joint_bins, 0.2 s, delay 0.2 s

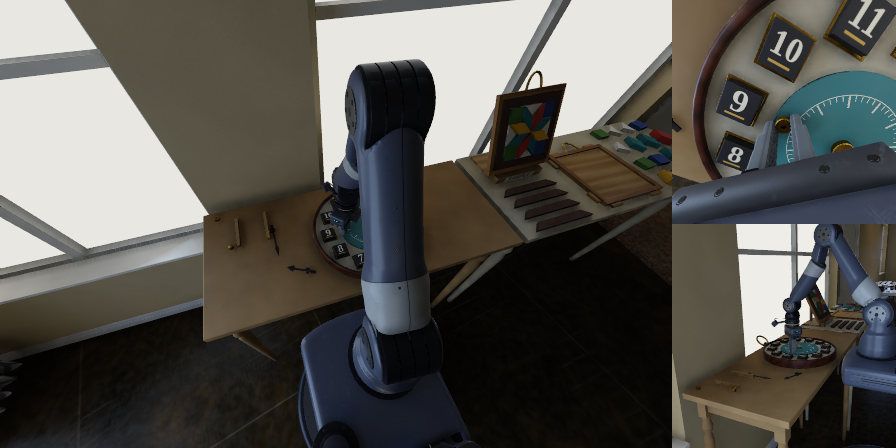R joints 6 42 102 0 36 130, 452 -42 51, 0 0 -100, 69 -72 0, 18. Torso joints 516. Base. Camera 10 131 734, 56 -18 -81, -30 -95 0

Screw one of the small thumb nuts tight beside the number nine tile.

129 128 129 130 127 154 0 128 128 128 128
